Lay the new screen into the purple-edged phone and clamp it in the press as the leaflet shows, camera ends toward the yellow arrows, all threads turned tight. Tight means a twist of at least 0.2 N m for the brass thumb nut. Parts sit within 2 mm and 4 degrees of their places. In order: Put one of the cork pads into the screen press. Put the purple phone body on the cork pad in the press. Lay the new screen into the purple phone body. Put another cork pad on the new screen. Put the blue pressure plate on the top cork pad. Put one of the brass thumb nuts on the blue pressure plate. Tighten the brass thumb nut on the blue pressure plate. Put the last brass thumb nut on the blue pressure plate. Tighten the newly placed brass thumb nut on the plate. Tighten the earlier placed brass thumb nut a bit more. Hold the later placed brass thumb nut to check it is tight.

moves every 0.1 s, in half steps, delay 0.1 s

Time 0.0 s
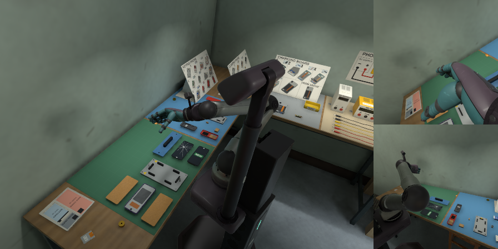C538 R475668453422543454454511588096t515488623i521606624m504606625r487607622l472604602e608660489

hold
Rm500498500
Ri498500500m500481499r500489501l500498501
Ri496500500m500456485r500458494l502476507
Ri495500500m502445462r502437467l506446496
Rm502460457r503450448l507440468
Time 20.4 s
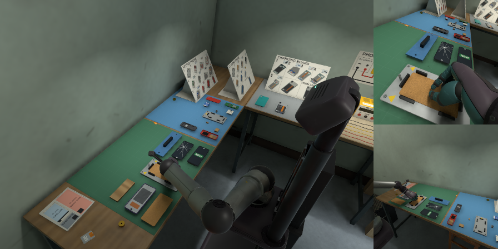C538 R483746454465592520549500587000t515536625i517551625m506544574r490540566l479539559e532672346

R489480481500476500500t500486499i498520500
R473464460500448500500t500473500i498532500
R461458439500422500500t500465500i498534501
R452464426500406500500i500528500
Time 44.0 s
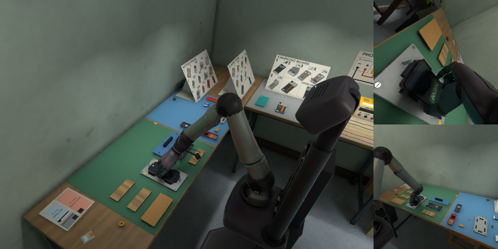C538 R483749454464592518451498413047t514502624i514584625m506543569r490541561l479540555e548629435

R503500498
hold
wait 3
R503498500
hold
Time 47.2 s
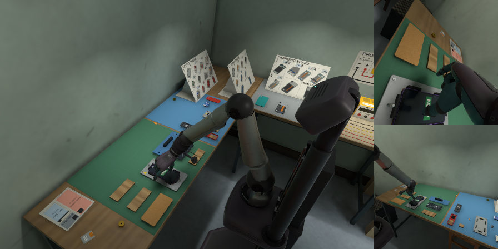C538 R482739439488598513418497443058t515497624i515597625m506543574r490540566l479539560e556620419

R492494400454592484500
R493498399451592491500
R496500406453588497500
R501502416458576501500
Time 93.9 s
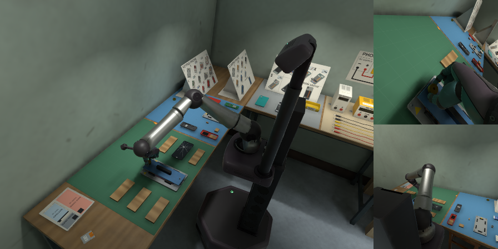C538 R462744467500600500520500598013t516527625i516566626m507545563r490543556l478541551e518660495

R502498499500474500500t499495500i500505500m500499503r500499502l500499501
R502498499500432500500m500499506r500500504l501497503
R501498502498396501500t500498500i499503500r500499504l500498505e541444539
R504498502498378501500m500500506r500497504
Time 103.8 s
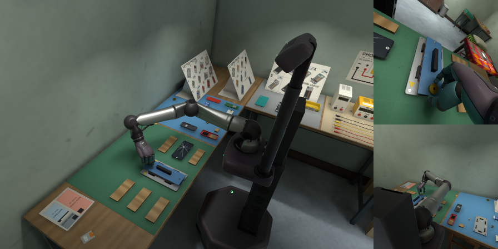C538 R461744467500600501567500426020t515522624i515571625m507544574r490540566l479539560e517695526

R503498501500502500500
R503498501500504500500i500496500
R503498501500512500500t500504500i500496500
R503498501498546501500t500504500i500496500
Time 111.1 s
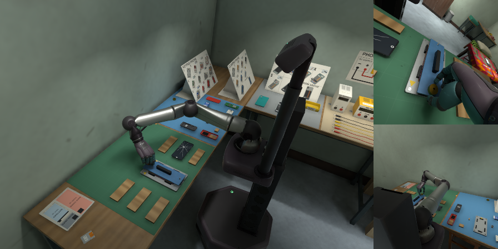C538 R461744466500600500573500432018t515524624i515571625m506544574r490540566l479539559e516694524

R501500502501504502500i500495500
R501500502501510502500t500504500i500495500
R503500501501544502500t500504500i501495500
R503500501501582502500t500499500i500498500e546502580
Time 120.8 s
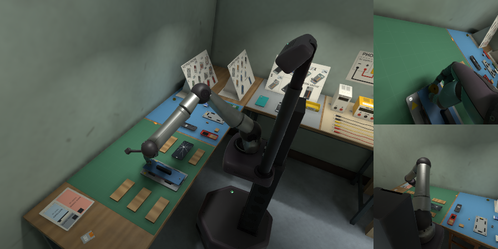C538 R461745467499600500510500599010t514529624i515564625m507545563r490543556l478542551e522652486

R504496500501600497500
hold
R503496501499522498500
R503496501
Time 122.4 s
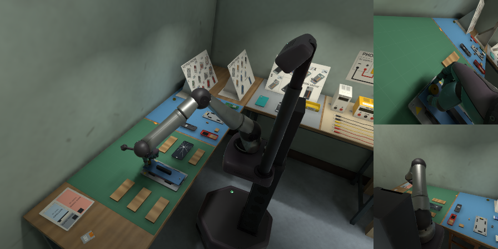C538 R461744467500600500499500600020t515523624i515571626m507543571r490540561l478540556e528644481

R504498500502386499500m500500502r500500502l500499502
R504496500500390500500r500500502l500500502e549450548
R504498500500392500500r500500502
R504498500500392500500r500500502
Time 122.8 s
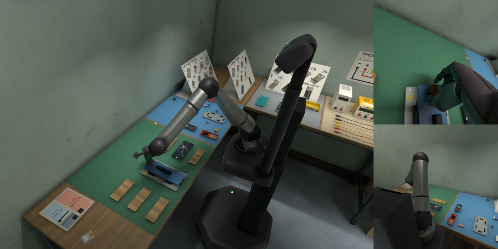C538 R461744467500600501438500578020t515523624i515572626m507543573r490540564l478539559e536636489

R504498500500386500500r500500502
R504498500497382499500e538478570
R504498500497386499500
R504498502498396501500
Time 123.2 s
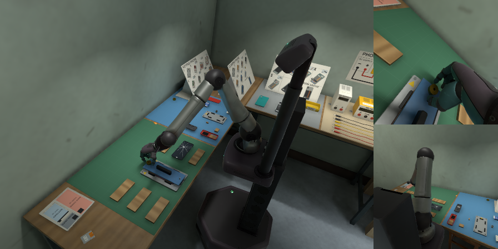C538 R461744466501600501406500533020t515522624i515572626m507543574r490540566l479539560e541632496

R501496502498412501500e507522595
R501496502498424501500
R499496503498436501500
R499496503497446502500
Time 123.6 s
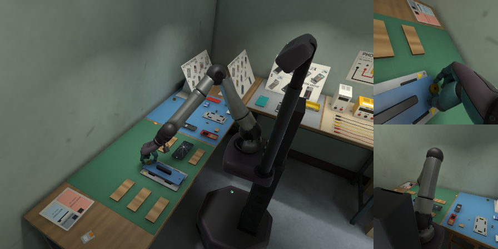C538 R462745466501600502402501479020t515522624i515572626m507543574r490540566l479539560e543634510

R499496503497462502500
hold
hold
R503498501500498500500
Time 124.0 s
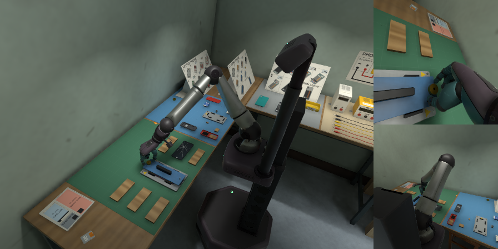C538 R461744467500600500410500456020t515522624i515572626m507543574r490540566l479539560e543642526

hold
hold
R501498502500502500500t500504500i500493499
hold
R503500501500504500500t500504500i500494500
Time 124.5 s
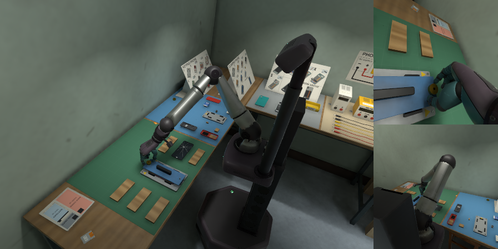C538 R461744467500600501411500455016t515524624i515568625m507543574r490540566l479539560e543643526

R503500501500506500500t499504500i500496500
R504500500500516500500t500503500i500498500
R503500501500528500500t500499500e503460433
R503500501500538500500t501505499i501492498r500500499l500500499
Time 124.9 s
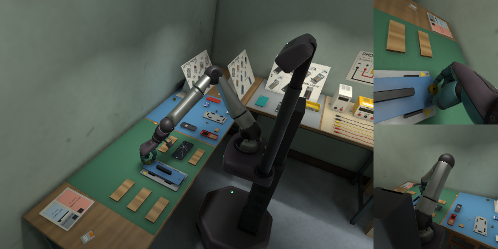C538 R461745467500600500409500458012t515527624i515565626m507543574r490540566l479539560e543641524

R503498501500544500500t501512497i502486496m500500497r500500497l501500497
R503498501500550500500t502516495i503482494
R503496501501556502500m500500497r500500497l501500497e505468409
R503496501501570502500t503515496m500500497r500500497l501500498
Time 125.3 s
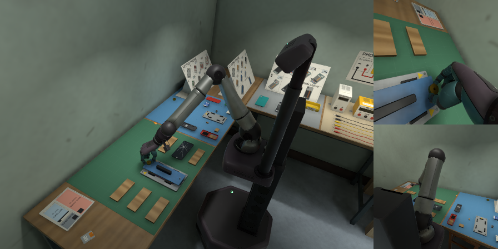C538 R461745466501600500401501484010t514529624i515564625m507543571r490540563l479539557e544632505

R503496501501584502500m500500497l500500498
R503496501501600502500m500500497r500500497l500500498
R503496501501610502500m500500497l500500498
R503496501501612502500m500500497r500501497l500501498
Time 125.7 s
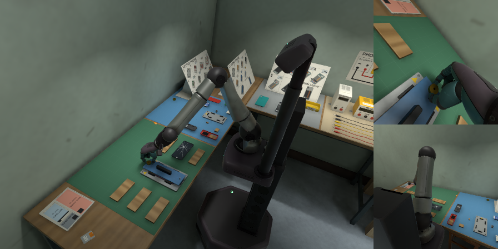C538 R461745467500600500405500532010t515529624i515563625m507543567r490540560l479539554e542631492

R503496501501608502500e455534447
R504496500500606500500t503516495m500501497l500501498
R504496500502604499500r499501498
R504496500501606497500
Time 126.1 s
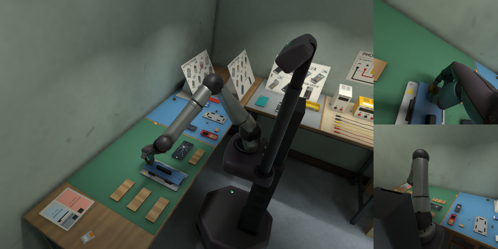C538 R461745467499600500441500581010t514528624i516563625m507544564r490541557l478541552e535637484

R503496498501610497500e445562460
R503496498499616498500i502484495r500502499l500501499
R503496498500616500500
R503496498500586500500
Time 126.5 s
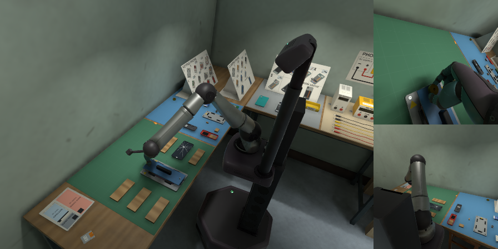C538 R461745467499600500500500600010t514528624i515563625m507544563r490543556l478541551e527646478

hold
R503496498499520498500
R503496498499506498500
hold
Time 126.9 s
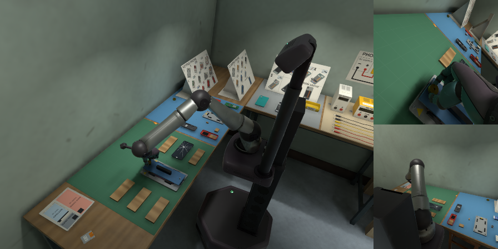C538 R461745467499600501529500596010t514529624i515563625m507544563r490543556l478542551e524650476

hold
Rt502508498i501491498
Rt499500500i500499500
Rt500498500i500502500
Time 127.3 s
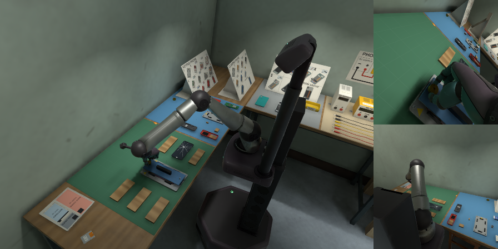C538 R461745467500600501529499596010t515529624i515564626m507544563r490543556l478542551e524650476

R503498501t500496500i500503500
Rt500490500i500509499m500500502r500499502l500499501
Rt500492500i500510499m500499506r500496503l501497503
Ri500506499m500498507r500499505l500499504
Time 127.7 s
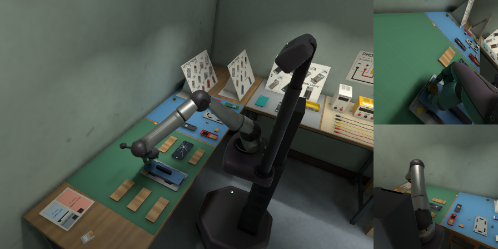C538 R461744466500600500529500596021t514522624i515571625m507544564r490542557l478541551e524650476

Rt501499500i500501500m499499507r500499504l501499503
Rm499500505r500501505l501500506
Rm500501504r500499505
R503486510500498500500
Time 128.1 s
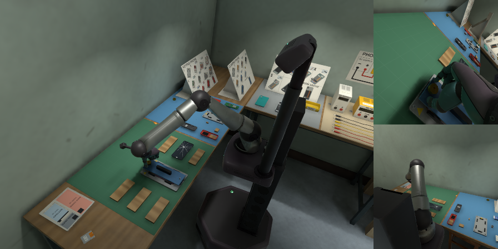C538 R461745467500600500529500596024t515519624i515575625m506543573r490541563l479539557e524650476

R506466522499492498500r500500502l500500501
R510454550500484496500r500500501e523464535
R517458581498472492500
R521470612500462488500
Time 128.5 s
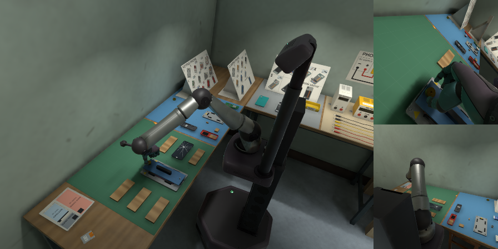C538 R462740471502600500524500597025t515519624i515574625m507544574r490540566l479539559e527645481

R525482636499452487500
R528492648500448484500
R530496656502444483500e552456574
R531498658503444485500e552462574
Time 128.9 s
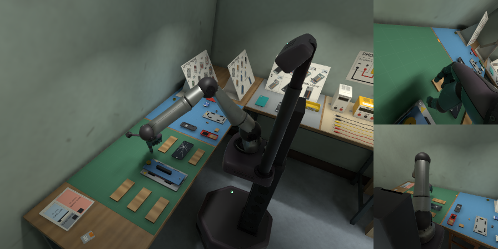C538 R465737490508600501501499600025t515519624i515574625m507544574r490540566l479539559e533638490

R531498658503444485500e555466570
R530498656504444484500e553470564
R530498656504444484500e551476560
R532498655505444485500e549480557
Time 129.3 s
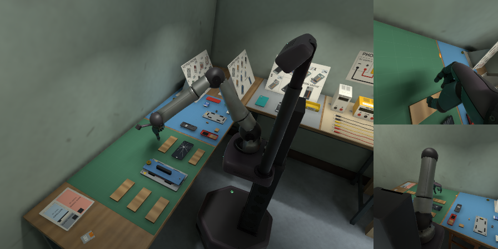C538 R471737519518598507466500594025t515519624i515574625m507544574r490540566l479539559e544631504

R533500657508444486500e550484554
R533500657509444488500e547488554
R532500655512444489500e545492553
R534498654512444489500
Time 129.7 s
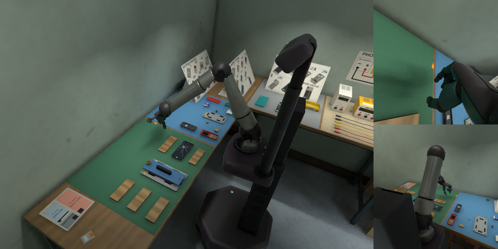C538 R475737545522596517438500578025t515519624i515574625m507544574r490540566l479539559e552629513

R534500654513444490500
R535500656514444492500
R534500654515444494500
R535500656515444494500e541518575
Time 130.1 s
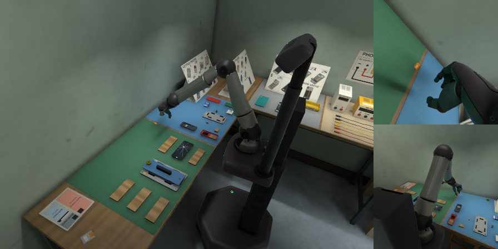C538 R480737571520593531416500554025t515519624i515574625m507544574r490540566l479539559e558630522

R534500654516444495500e552528590
R534500649514446496500e571542611
R533500640515450498500e598562628
R531500633513452499500e622586642
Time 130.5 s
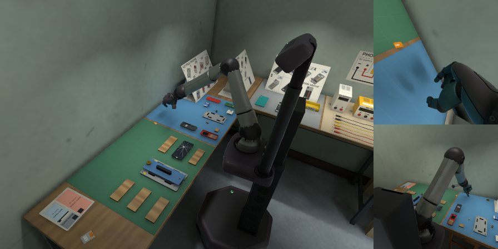C538 R485738597512589543403500526025t515519624i515574625m507544574r490540566l479539559e569636539

R529500626514454501500e637614645
R529502626514454501500
R530508628514456501500
R532518618513458502500
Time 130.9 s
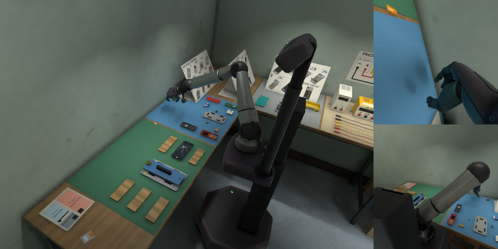C538 R489739618500586551400500499025t515519624i515574625m507544574r490540566l479539559e590657562

R529532601513464502500
R521534571510474501500
R511524540
R505512516503492501500
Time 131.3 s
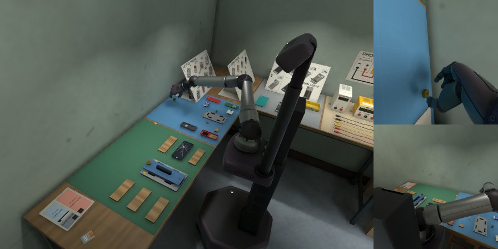C538 R492743634490583555402500481025t515519624i515574625m507544574r490540566l479539559e599678571

hold
hold
R501498497
hold
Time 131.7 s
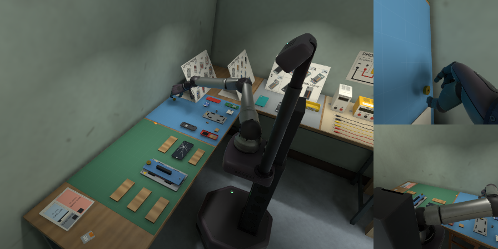C538 R493744635488582556402500479025t515519624i515574625m507544574r490540566l479539559e599680572

hold
hold
R500498496
R499498494
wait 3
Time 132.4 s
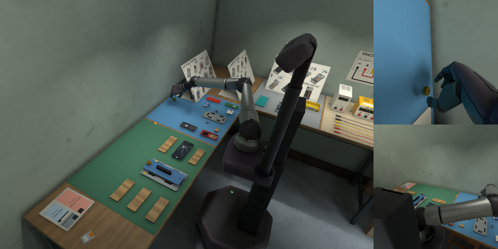C538 R492744635488582556402500479025t515519624i515574625m507544574r490540566l479539559e599680571

hold
R490516510502522499500
R482532524502540499500
R480540533503538501500
R489536532502526503500
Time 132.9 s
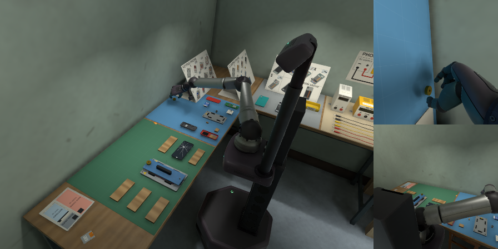C538 R491748637496582557400501491025t515519624i515574625m507544574r490540566l479539559e590674570

R499524522e476512502
R501512509
hold
R500498500502500499500
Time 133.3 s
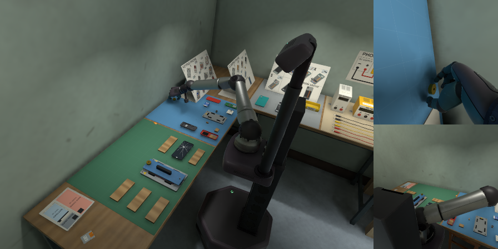C538 R490752641499582557400499499025t515519624i515574625m507544574r490540566l479539559e587676570

hold
R501498497
hold
R501498497
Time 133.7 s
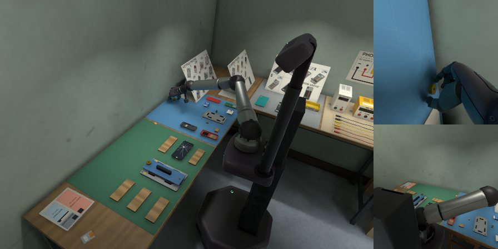C538 R490752641499582558400500499025t515519624i515574625m507544574r490540566l479539559e587675570

Rt500504500i500496500
hold
Rt500504500i500496500
Rt500503500i500496500
Rt500503500i500496500
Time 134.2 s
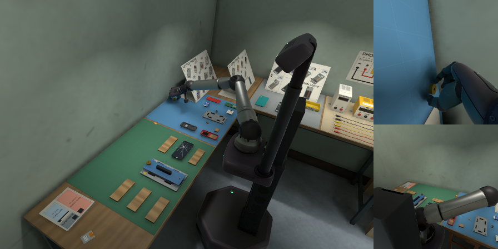C538 R490752641499582558400500499019t515524624i515570625m507544574r490540566l479539559e587675570

Rt500503500i500496500
Rt500503500i500496500
Rt500503500i500496500
Rt500499500i500499500
Rt500505499i501494498m500500499r500500499
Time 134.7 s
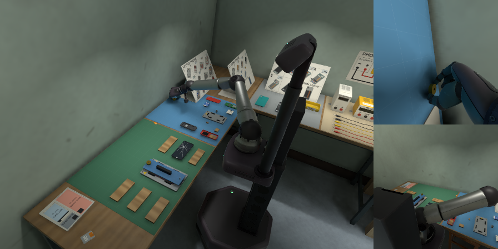C538 R490752641499582558400500499014t515526624i515566626m507544574r490540566l479539559e587675570

Rt501512497i502487496m500500497r500500497l500500497
Rt501517495i502484495l501500497
R502482492500498500500i502486496m500500497r500500497
R503454482500496500500t501517496i502486496m500500497r500500497l501501498
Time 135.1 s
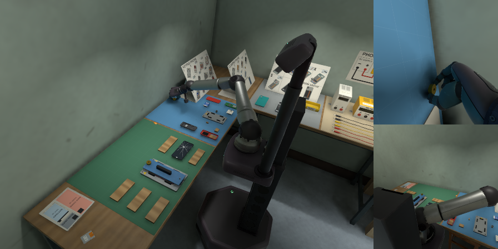C538 R490752641499582558400500499011t515528624i515563625m507544571r490540563l479539557e587675570

R505428460500492500500t502516496m500500497l500500498
R507418433500486500500m500500497r500500497l500500498
R508428403500478500500m500500497l500500498
R512446377500474500500m500500497r500501497l500501498e559442475
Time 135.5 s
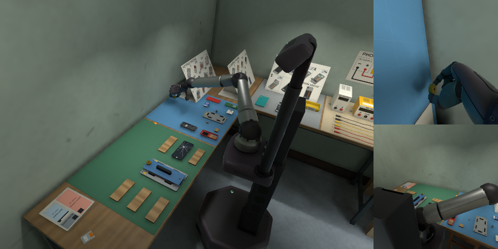C538 R490742634496582558400500494011t515528624i515564625m507544568r490540560l479540554e593666567

R514466360500470500500
R514482349500466500500m500500497l500501498
R514492341500464500500r500501498
R515496339497464499500
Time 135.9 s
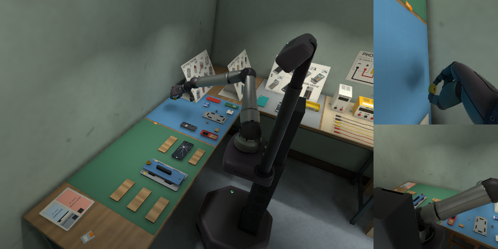C538 R492736612486581557403500477011t515528624i515564625m507544564r490541557l478541552e603657562

R515498339497464499500m500501499r499501499l500501499
R515498339497464499500
R515500339500462500500e537486483
R515500339500462500500e530488485
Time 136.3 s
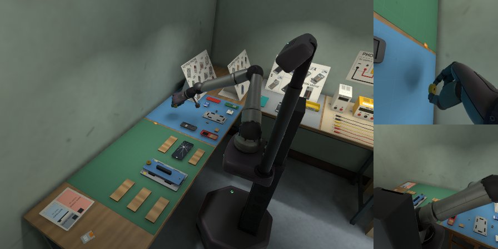C538 R494736586476582552410500457011t515528624i515564625m507545563r490542556l478542551e609652558

R515500339500464500500e524488486
R515500339498464501500e515486487
R516500340498464501500e506484487
R516500340497464499500e497482488
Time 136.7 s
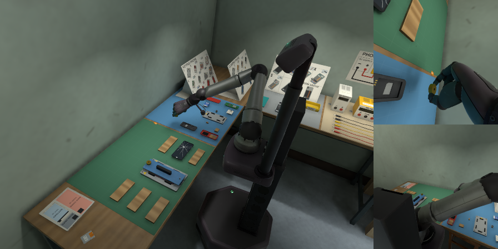C538 R496736559465582546420500440011t515528624i515564625m507545563r490542556l478542551e612649555

R514498341500464500500e488478486
R514500341499464498500e477474484
R514500341500462500500
R514500341500464500500
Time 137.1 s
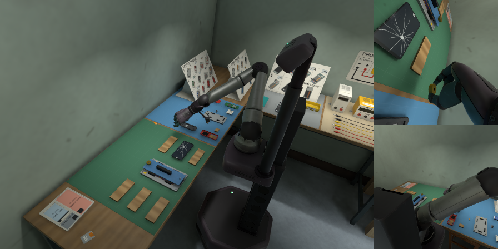C538 R498736533457582538434500425011t515528624i515564625m507545563r490542556l478542551e608644552

R514500341498464501500t503516495r500501500
R514500341497464499500
R514500341497464499500
R515500343500464500500
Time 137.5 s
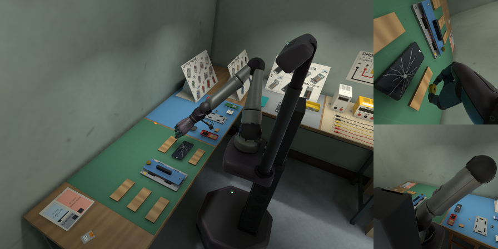C538 R500736507450582528451500413011t516528624i515564625m507545563r490543556l478542551e597634543

R515500343500464500500
R515500343500464500500
R514500344498464501500
R515500343498464501500
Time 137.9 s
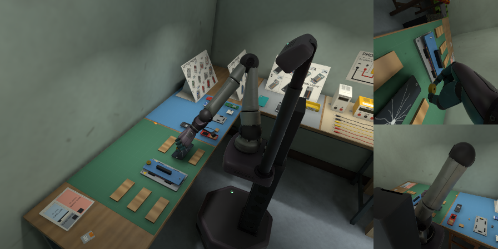C538 R502736480445582518470501405011t516528624i515564625m507545563r490543556l478542551e582625528

R515502346498464501500
R513504351500464500500
R513512367500468500500
R513524391500474500500
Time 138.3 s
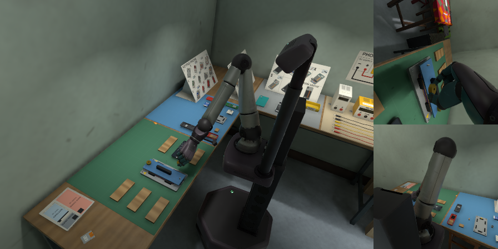C538 R503737458443582508487500401011t516528624i515564625m507545563r490543556l478542551e572622517

R509526423498482501500
R507518457
hold
R502500496500498500500
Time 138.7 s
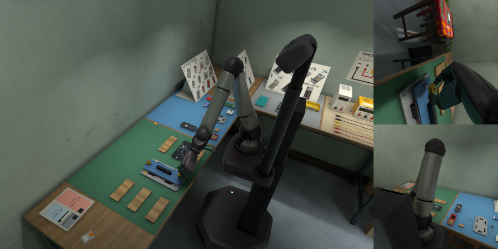C538 R505741442443582501499500400011t516528624i515564625m507545563r490543556l478542551e561623508

hold
hold
hold
R503498501
